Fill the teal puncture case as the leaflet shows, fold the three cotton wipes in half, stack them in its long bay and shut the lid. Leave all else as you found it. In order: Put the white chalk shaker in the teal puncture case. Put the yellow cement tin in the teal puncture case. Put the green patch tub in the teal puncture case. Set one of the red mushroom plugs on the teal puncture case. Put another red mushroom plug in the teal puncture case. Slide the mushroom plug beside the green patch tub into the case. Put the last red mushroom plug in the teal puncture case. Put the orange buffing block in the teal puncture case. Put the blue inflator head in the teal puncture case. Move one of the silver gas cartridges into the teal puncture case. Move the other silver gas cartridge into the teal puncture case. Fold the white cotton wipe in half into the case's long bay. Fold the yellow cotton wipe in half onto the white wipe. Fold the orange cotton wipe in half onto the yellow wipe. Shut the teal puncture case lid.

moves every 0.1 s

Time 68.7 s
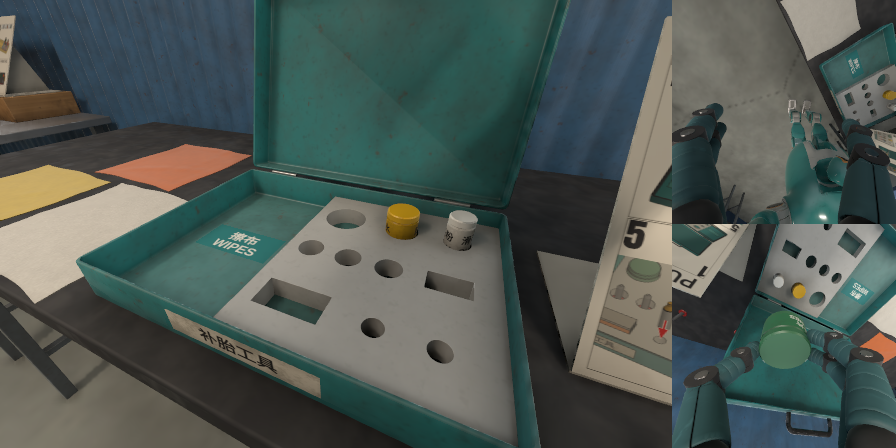C532 R536475326497597524401500489048t500468645i512532647m488532646e612433297 L404439273500600500585500553126t500575645i512426647m488426647e405415207 E469532

R468514503500495500500
R471518505500496500500
R474521506500496501500
R477525508500496501500
R480528510500496500500
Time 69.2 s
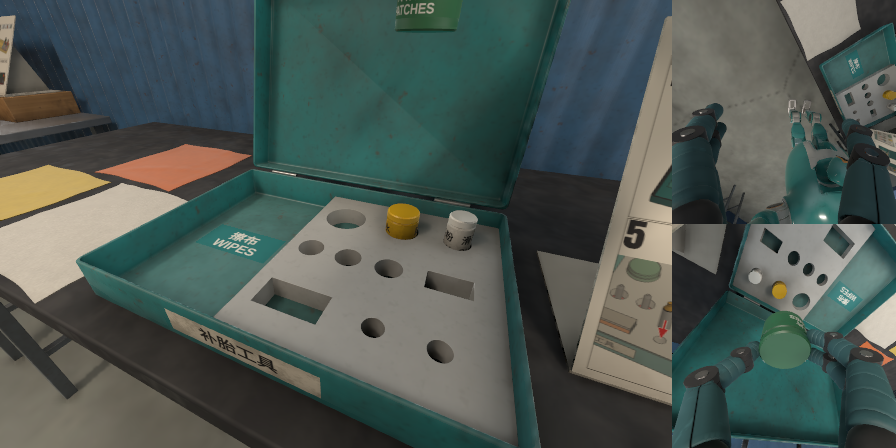C532 R522487329495597524402500481048t500468645i512532647m488532646e600434305 L404439273500600500585500553126t500575645i512426647m488426647e405415207 E469532

R481531511500496500500e484505511
R482531511500497501500
R483531511501497501500
R483532511501496500500
R484532511500496500500
